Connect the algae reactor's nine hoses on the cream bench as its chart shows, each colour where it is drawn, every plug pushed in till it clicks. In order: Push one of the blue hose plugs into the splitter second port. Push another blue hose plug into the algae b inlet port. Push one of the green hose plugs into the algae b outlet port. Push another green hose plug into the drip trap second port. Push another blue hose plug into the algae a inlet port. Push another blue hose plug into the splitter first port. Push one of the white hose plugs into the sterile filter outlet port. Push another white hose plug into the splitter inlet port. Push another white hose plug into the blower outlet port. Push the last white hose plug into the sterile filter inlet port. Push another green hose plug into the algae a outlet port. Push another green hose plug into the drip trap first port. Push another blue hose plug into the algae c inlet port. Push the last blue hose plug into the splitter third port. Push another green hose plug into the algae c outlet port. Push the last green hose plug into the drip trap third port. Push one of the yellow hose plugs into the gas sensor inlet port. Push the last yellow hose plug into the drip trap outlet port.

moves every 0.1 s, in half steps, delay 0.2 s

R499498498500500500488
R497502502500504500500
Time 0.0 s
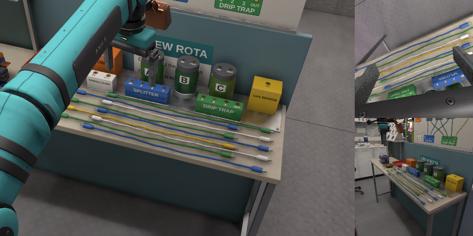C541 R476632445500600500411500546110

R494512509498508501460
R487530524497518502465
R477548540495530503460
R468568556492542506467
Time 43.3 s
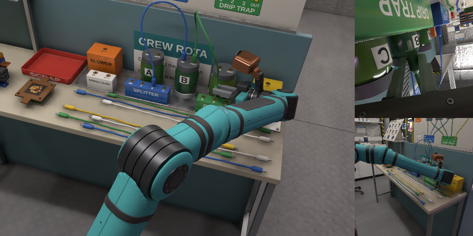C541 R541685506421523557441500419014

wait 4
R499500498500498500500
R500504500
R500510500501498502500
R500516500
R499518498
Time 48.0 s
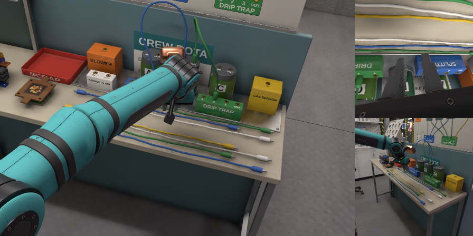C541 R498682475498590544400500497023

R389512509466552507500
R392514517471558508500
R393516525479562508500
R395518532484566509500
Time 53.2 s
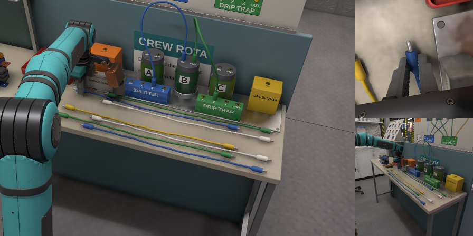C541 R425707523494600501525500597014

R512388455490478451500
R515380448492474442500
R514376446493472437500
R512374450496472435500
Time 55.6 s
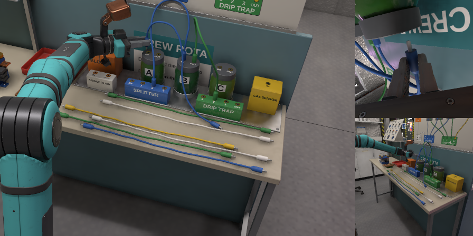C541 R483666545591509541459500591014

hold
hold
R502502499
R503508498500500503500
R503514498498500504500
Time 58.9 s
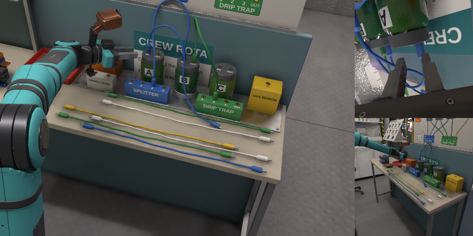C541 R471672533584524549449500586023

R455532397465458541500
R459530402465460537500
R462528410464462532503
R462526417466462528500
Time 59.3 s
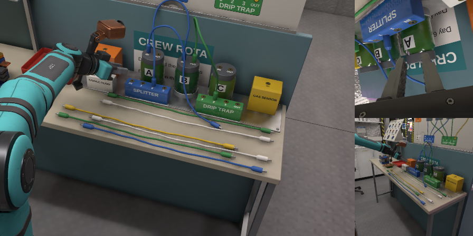C541 R463678515560553560429501571023

R464524418465464527500
R464522418464464525500
R469522417463464524500
R478520423460460520500
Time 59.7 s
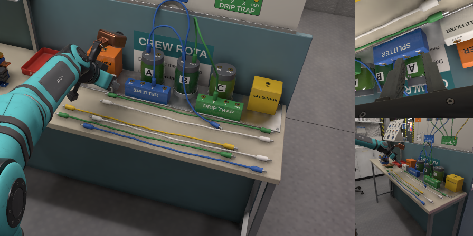C541 R455684499534575556414501550026

R492516432459456519500
R511510446459452514500
R531506457459450511500
R545502464459446507500
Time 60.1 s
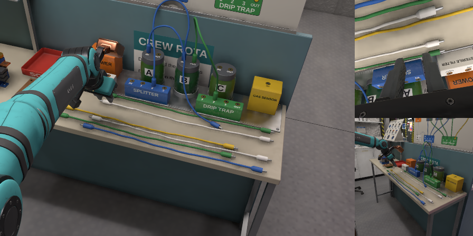C541 R453687488515588544405501530026

R555500467459444504500
R559498469457442501500
R560498470457440498500
R562496469458440493500
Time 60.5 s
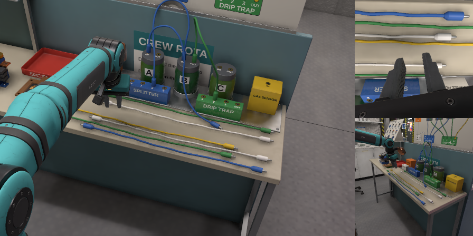C541 R460688482500597524400501498026

R563498468458440488500
R563498468460440484500
R571500475460442481500
R582502482462442477500
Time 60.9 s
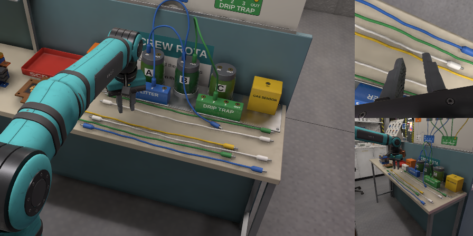C541 R470688476501600500408501461026

R599506487465442474500
R613512494467442470500
R625514501469442466500
R631516506472442463500
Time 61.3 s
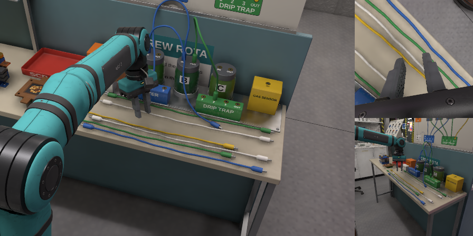C541 R488689474521596480431500428026

R632516508475442461500
R633516509480444460500
R631516513486450466500
R628514523492462479500
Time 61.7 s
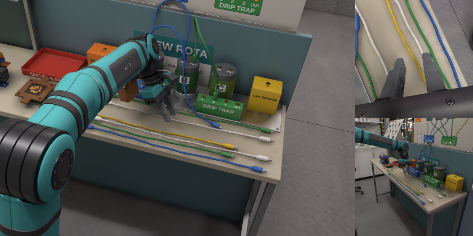C541 R507692475545587478456500410026

R621514533500478497500
R612516546506494515500
R599520548508506526500
R579522543508510529500
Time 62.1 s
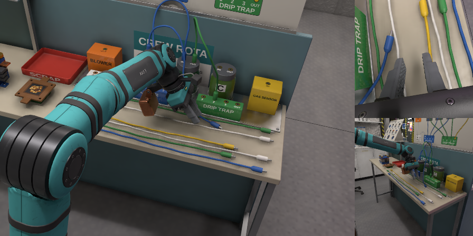C541 R529695479556581486476500403026

R553522531506510523500
R529518517505506514500
R512512506
R503504500
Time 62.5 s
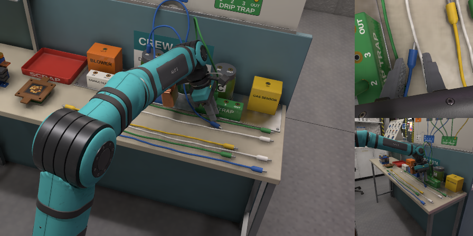C541 R542699487542590487470499404026

hold
hold
hold
hold
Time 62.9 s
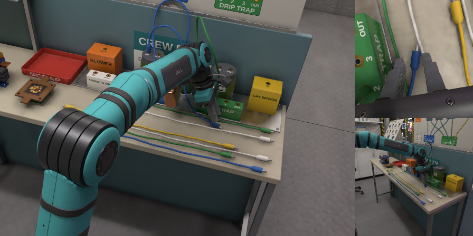C541 R543701487541591487470500405026

hold
hold
R497498500
hold
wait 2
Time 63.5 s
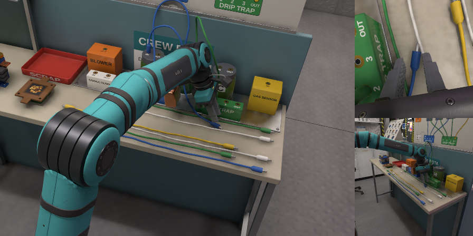C541 R543701488541590487470500405026

hold
hold
R499506498
R499514498
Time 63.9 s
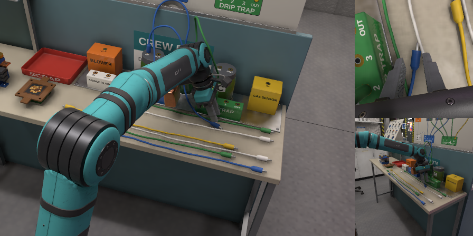C541 R542701488541590487470500405026

R499526498500498500500
R499532498
R499530498
R499522498
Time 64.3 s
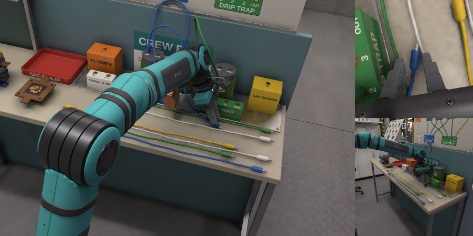C541 R542705488541590487471500404026

hold
hold
R500498500
R502498503
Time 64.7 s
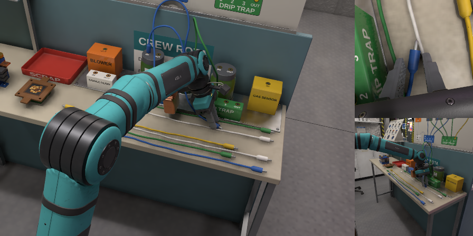C541 R542708488541590487471500404026

R503498505
hold
R502502499
R500506497
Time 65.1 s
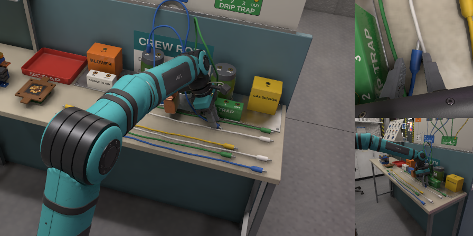C541 R543708488541590487471500404026

R499508498
R499506498499500498474
hold
R499506498500500500500
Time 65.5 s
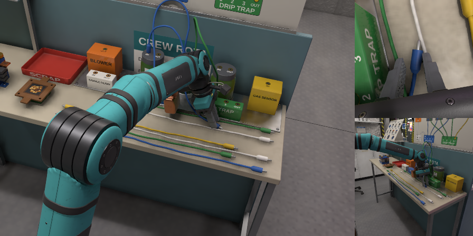C541 R543709488541590488471500404026

hold
hold
hold
R500498500
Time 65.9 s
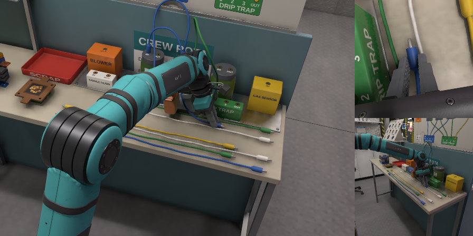C541 R543709488541590487471499404014

R499490498
R490480492502500499500
R475468481500502497500
R450462464499504496500
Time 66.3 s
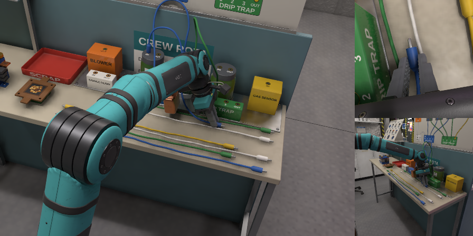C541 R543708488541590487471500404014

R430466452498506494500
R413472446498514497500
R406478449501522502500
R404480460505534511500
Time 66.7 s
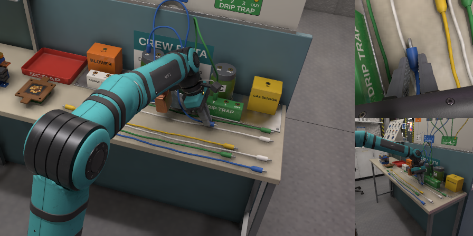C541 R534703482544589486468500405014

R407478472509544520500
R409476485514554527500
R411474494518558529500
R417474499525560529500
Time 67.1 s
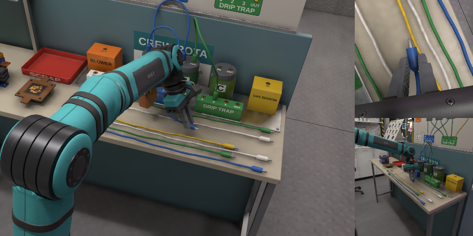C541 R516699475531593481445501416014

R421476502529560528500
R433482505534560528500
R441486510535558526500
R451492514542554525500
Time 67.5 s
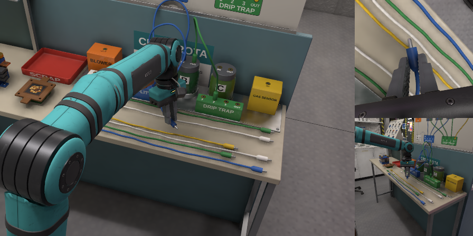C541 R503695475512598487422501438014

R457492518545552522500
R461488527549552517500
R461482539551552513500
R464478554553550509500
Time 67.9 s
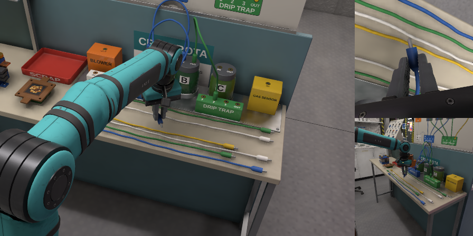C541 R493694479496599514404500471014

R464472564555550506500
R465468573554548501500
R465466573554548497500
R470468569550544495500
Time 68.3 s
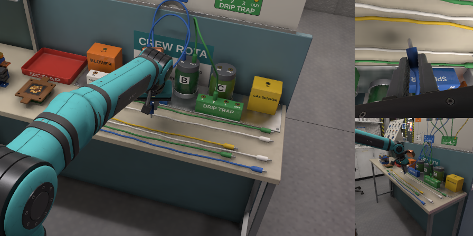C541 R488691488499591540400500498014

R471470564548540491500
R474474554539534490500
R477476548535530490500
R481480540528526491500
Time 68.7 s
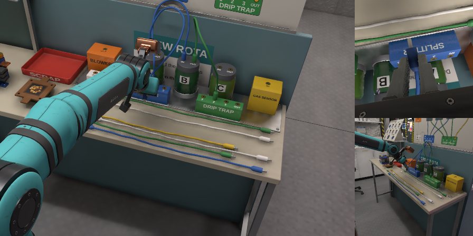C541 R482686499516576563403500525014

R482482534523522491500
R486484529520518491500
R487486526519516492500
R488486525519516492500
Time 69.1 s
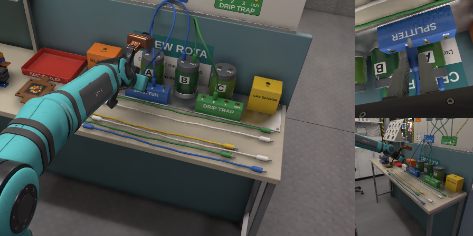C541 R479683507532563571409500541014

R488486525519518492500
R488486528518518490500
R490488531519520489500
R497494538518518490500
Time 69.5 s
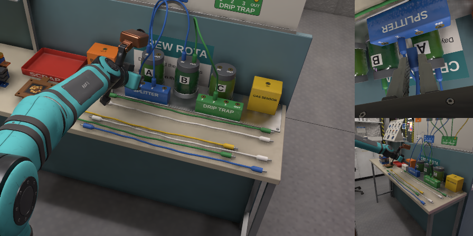C541 R477681512542553574413500550014

R505502543515514490500
R514512541510510493500
R517516535
R517516525
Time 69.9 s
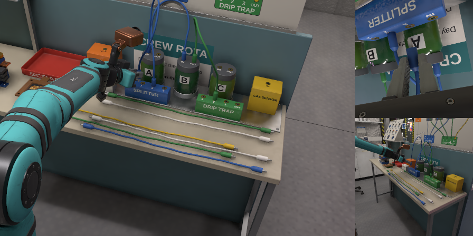C541 R477681520552544573418500558014

R512510514
R506504505
hold
hold
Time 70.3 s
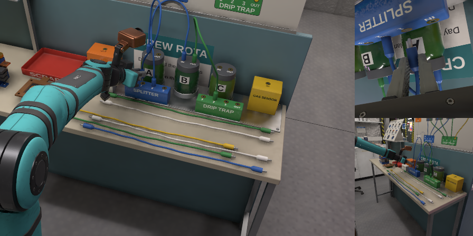C541 R479684523553543573419500559014

hold
hold
hold
R502496496
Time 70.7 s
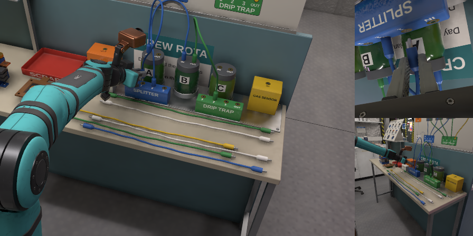C541 R479684523553543573419500559014

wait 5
R502502499
R502506499
R502512499
R502516499502500499500
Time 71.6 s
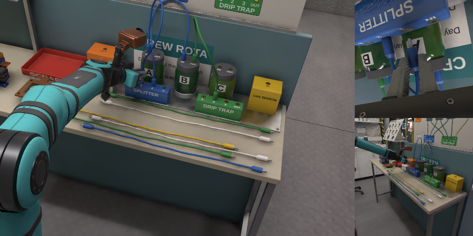C541 R479684523553543573419500559014

R500518497
R500520497
R500520497
R500522497
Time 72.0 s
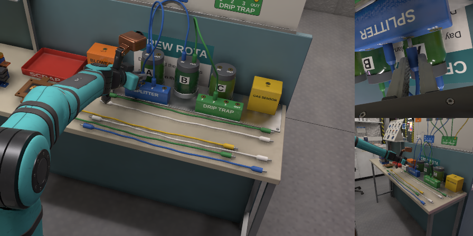C541 R479687523553542573419500559014

R502522499
R502520499
R502518499
R502510499
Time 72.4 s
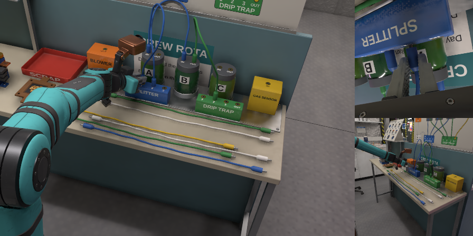C541 R479690523553541574419500559014

R502504499
R502498499
R502496499
hold
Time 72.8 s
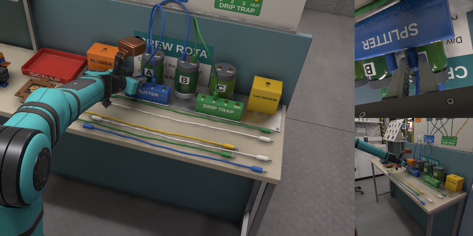C541 R479691523553541574419500559014

hold
R500496497
hold
R500496497500500500514
R500496497500500500506
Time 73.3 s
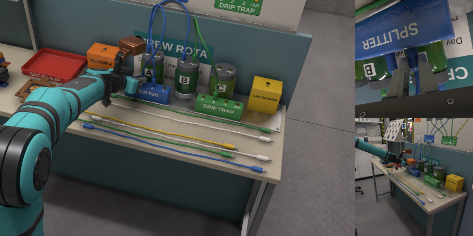C541 R479691523553542574419500559014

hold
hold
R500496497
R497492492
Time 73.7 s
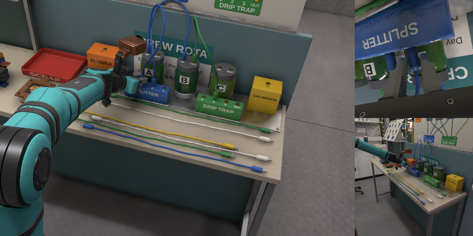C541 R479690523553542573419500559020

R491488484
R480478468
R468468454
R458458439
R451454429497502502500
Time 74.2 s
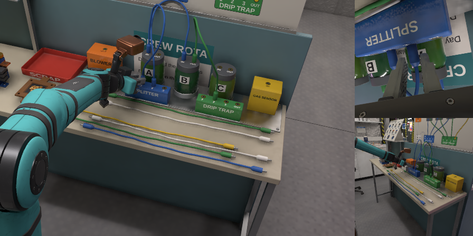C541 R477689520553542573419500559020

R451462429492508506500
R455472439486516512500
R464492455479524519500
R467506467472532527500
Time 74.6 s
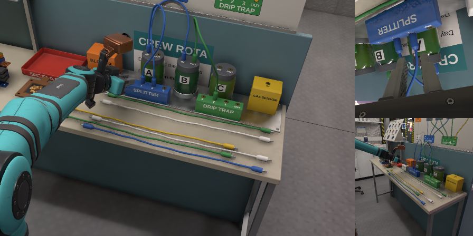C541 R469681509554545571421500561020

R470516475467538533500
R470520477464542540500
R471522476466544543500
R471522476469544546500
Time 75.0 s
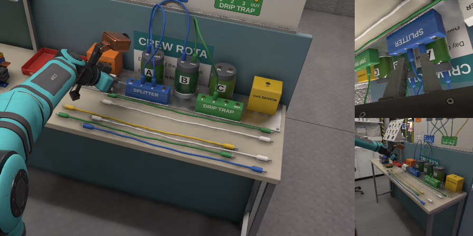C541 R462683502557567548436499577020

R471522476473546548500
R470522477474546550500
R471520476478546552500
R472522478481546553500
